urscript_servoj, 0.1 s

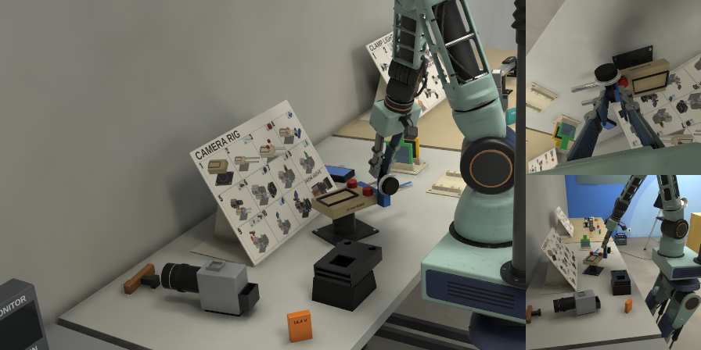R joints -18 15 -63 135 53 25 -62, 377 -250 169, 35 -16 -92, 42 91 0, 21. Torso joints 416. Base. Camera -401 1293 870, 55 -75 -38, -83 -55 -10
servoj([-0.3217, 0.2698, -1.0993, 2.3481, 0.9289, 0.4401, -1.0898])
rq_move(216)
set_torso([0.416])
set_base([0.000, 0.000, 0.0000])

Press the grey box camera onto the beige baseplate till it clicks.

servoj([-0.3687, 0.2462, -1.1475, 2.3512, 0.8758, 0.4443, -1.0458])
set_base([0.000, 0.000, -0.0001])
